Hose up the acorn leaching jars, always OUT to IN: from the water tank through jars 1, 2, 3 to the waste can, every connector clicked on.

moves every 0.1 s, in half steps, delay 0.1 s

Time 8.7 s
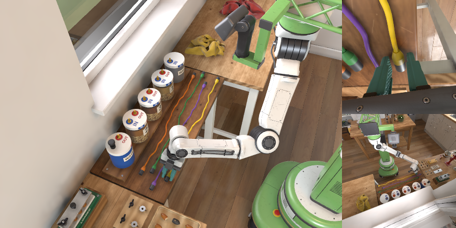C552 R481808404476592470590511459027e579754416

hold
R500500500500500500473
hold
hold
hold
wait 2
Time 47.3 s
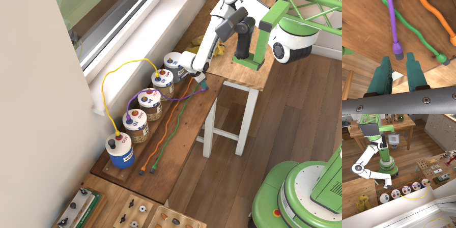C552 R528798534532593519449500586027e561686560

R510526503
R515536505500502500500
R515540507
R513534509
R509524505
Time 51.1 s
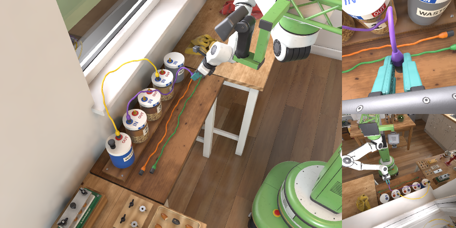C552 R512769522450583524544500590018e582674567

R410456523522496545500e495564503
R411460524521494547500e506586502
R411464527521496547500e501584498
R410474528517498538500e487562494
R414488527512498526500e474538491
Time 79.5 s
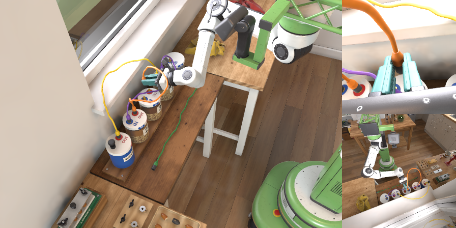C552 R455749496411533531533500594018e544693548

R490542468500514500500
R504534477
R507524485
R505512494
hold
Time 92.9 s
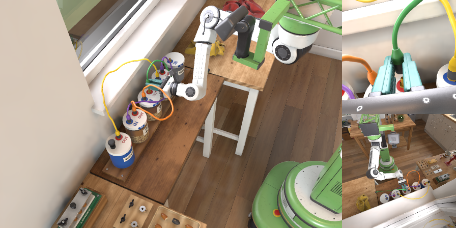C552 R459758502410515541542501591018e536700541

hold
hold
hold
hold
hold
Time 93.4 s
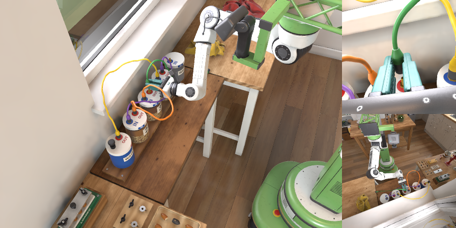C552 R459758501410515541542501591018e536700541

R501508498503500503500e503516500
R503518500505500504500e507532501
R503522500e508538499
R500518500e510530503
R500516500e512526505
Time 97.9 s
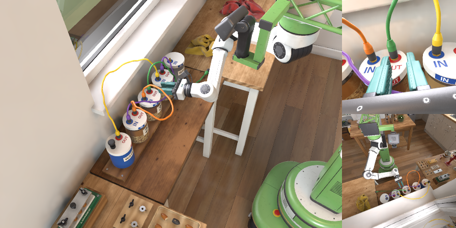C552 R475764501407522529530500595028e562720554

R544502522498456469500e594410559
R540502524498456469500
R540506527500458469500
R540508527502458470500
R541508529505458470500
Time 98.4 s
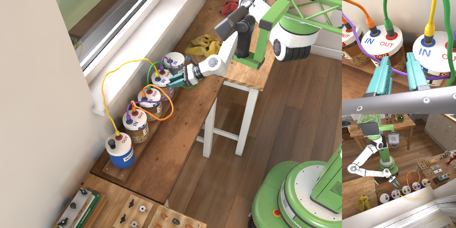C552 R486765507412548494492499600028e584696568

R540508534508458470500
R540508534509458471500
R540510537512460471500
R543512542516460469500
R545516546519460469500
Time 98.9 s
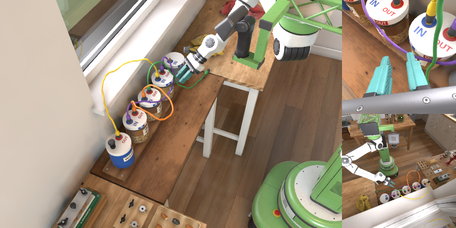C552 R497767515436570469456499590028e591675568

R548518552522462469500
R548522557526466467500e464446480
R552524563530468468500e457454476
R552530571534474466500e453460475
R554532575537480466500e447466473
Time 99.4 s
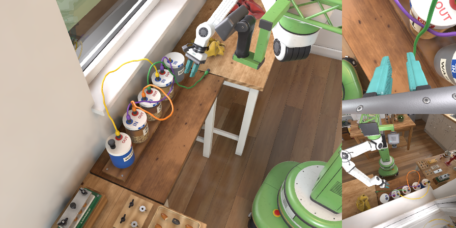C552 R510772529470591470429499570028e584660564

R552536578540486466500e440476472
R552538578543490465500e444496479
R549544578544492467500e449518488
R549548578544492467500e453536494
R544552575542492470500e460550500
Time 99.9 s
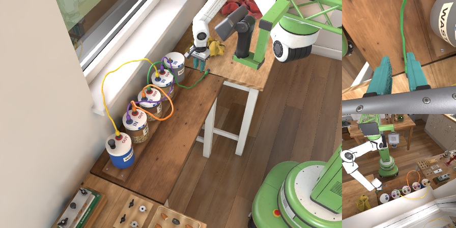C552 R524782550502600503420500560028e571657559

R541560569538492474500e466568505
R531558556528492482500e481572510
R521552534515496492500e501564514
R511536515507498498500e508544512
R505516504
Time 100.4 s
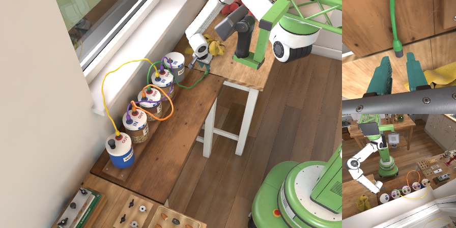C552 R534796566520593531416500555028e566672561

hold
hold
hold
hold
R503514503498502499500e513524509
R506528505e524542515
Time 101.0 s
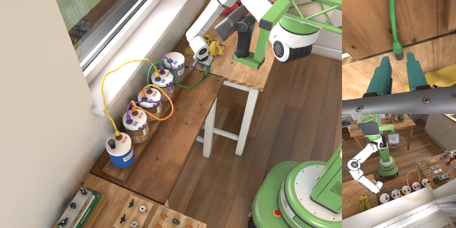C552 R534798567520593532416499555028e566675561

R511538509500504500500e528552516
R510540513e530554515
R509536511e522546511
R506524508500500500500e516530506
R502512504e510518503
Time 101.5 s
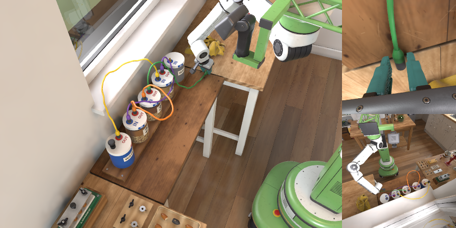C552 R536807569521593531417500556028e573687565

Re506502502
hold
R501498498500500500472
R501500498
R500500500
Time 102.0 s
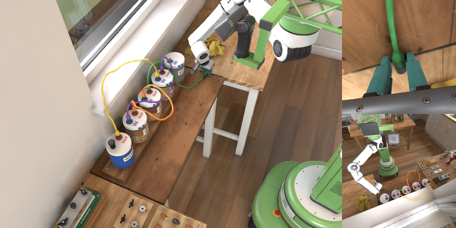C552 R537809570521593531417500556028e574689565

hold
hold
hold
hold
hold
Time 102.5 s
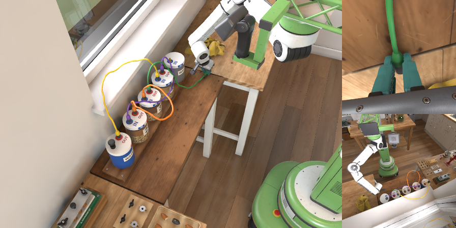C552 R537809570521593531417500556017e574690565

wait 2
R498474499499500502500e526492509
R498448499495500503500e558490518
R495424496482500511500e588480523
R489412491470500519500
R483398486462500526500
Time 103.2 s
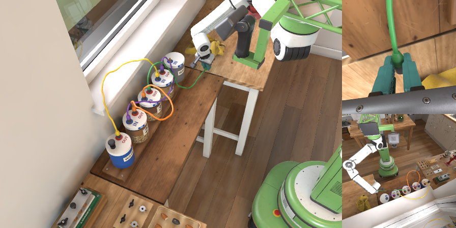C552 R536797569516596523417500556017e585687568

R476392482458502527500
R470398480461512527500
R467412480464524527500
R467430483468532525500
R470442485472538526500
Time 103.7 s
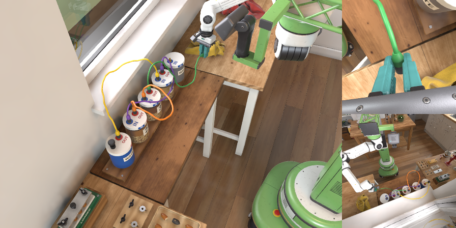C552 R529771564492599490424500565017e608680569

R469450484472540529500
R468454486474538530500
R466458487476536535500
R466460487477534536500
R465460489479532540500
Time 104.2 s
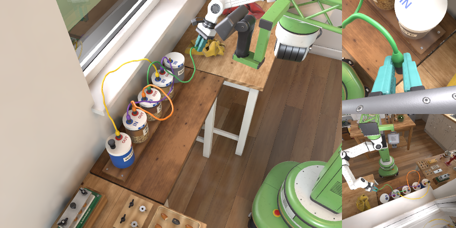C552 R520759561459588477451500587017e623686568

R464462490482532540500
R461464490485534539500
R457464489487534539500
R452468491493536533500
R454476492496536526500
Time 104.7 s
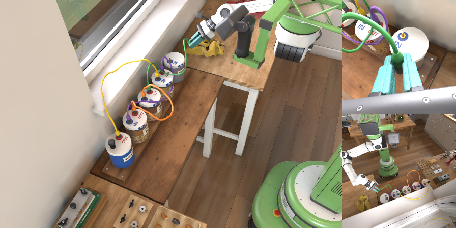C552 R510749558425564484479501598017e635699564

R462484492499530520500
R475492489498520514500e466440513
R479496490497516510500e481490507
R475500492499518510500
R469500497502524513500e505632485
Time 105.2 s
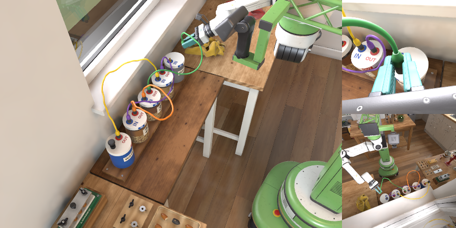C552 R501746556414552501501501600017e629688566

R463506503503530515500e498654475
R461512503503536515500e478664461
R457522500504538517500e464674443
R455534501504540517500e450668429
R456542499505534512500e445652416
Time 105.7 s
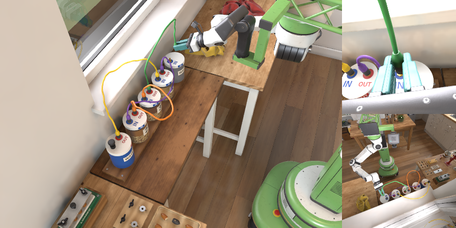C552 R491750556412539527529500596017e626727558

R462542499503522505500e452630412
R472536499e466594423
R486522498e482550456
Re496516486
hold
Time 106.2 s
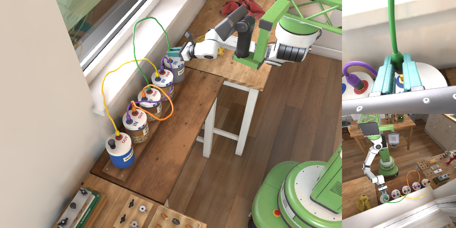C552 R483758556415535539542500591017e615755540

hold
R498500499
hold
hold
hold
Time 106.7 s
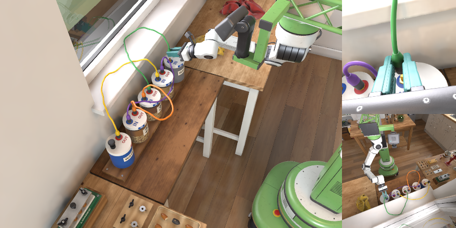C552 R483758556415535539542500591017e615755540

hold
hold
hold
hold
hold
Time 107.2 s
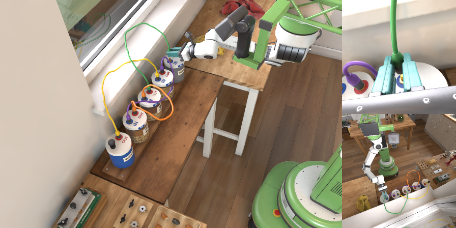C552 R483758556415535539542500591017e615755540

hold
hold
hold
hold
hold
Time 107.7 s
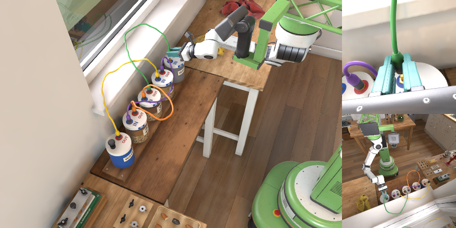C552 R483758556415535539542500591017e615755540

hold
hold
hold
hold
R501508498502500504500e503526469
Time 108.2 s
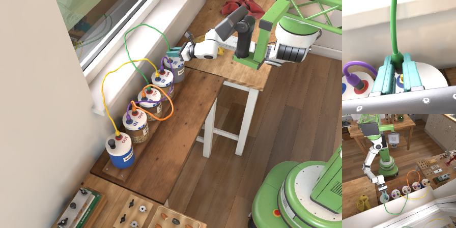C552 R483758556415535539542500591017e615755540

R501516498502500507500e504548440
R501518498e502540449
R500518500
R500518500
R500516500e500510484
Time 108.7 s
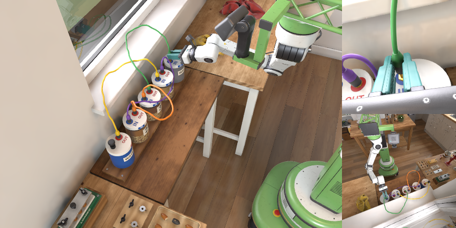C552 R483762556414532539542501591017e616763531

R501516498e500514482
R501518498e501512483
R500522500e500510484
R500528500
R500528500
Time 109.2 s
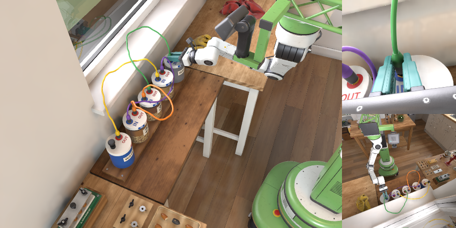C552 R484765556413530539542501591017e616765527

R500530500
R500534500
R500536500e495508490
R500536500e494506495
hold
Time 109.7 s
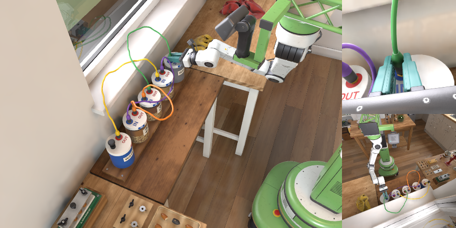C552 R484766555412527540541501591017e617767524

hold
hold
hold
hold
R500512500e490504497
R500498500e485508487
